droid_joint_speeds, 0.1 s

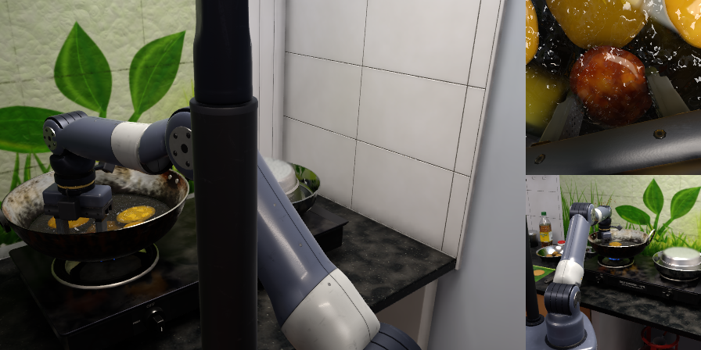R joints -60 49 45 0 85 60, 358 513 153, 0 1 -100, 0 -100 -1, 60. Torso joints 518. Camera -438 79 639, 92 11 -37, 12 -99 1

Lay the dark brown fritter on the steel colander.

[0.00, -0.03, -0.12, 0.00, 0.16, 0.00, 0.46, 0.000]
